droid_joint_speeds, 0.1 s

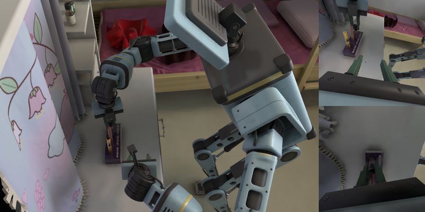R joints 107 10 -74 78 -107 101 143, 558 -29 828, -1 -3 -100, -98 -18 1, 18. L joints 81 63 -52 111 -60 65 -60, 458 191 883, -5 -82 -58, -100 5 0, 52. Torso joints 340. Base. Camera 483 800 1805, -10 -67 -73, -99 13 2

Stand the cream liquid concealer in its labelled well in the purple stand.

[0.00, 0.01, 0.00, 0.01, 0.00, 0.00, 0.00, 0.69, 0.00, 0.00, 0.00, 0.00, 0.00, 0.00, 0.00, 0.53, 0.000, 0.000, 0.000, 0.00]
